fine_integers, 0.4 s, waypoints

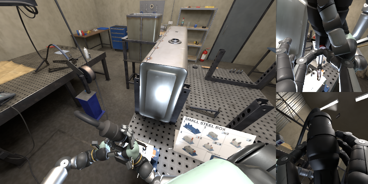R 386 -12 397, 66 40 63, -2 -84 55, 66, tips 0 -42 144, 23 39 146, 0 42 147, -23 35 147. L 373 -28 306, -4 -96 27, -98 9 15, 0, tips 0 9 144, 23 -78 145, 0 -1 145, -23 -78 145. Base. Head -20 41. Camera 134 -29 870, 70 -26 -66, -34 -94 0
38569,-1249,39650,9944,7747,26352,6564,0,-4161,14436,2303,3904,14645,0,4172,14696,-2303,3462,14651,37290,-2753,30562,10370,-9286,11594,0,0,914,14377,2303,-7781,14519,0,-143,14459,-2303,-7782,14518,0,0,0,-3512,7193

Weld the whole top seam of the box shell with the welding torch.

38056,-1487,39850,9883,7575,26581,5074,0,-724,13496,2303,2333,14369,0,2264,14445,-2303,1549,14238,36896,-3247,30762,10332,-9292,11595,0,0,-1885,12613,2303,-7853,14485,0,3715,11414,-2303,-7854,14484,21,-75,9,-3510,7192
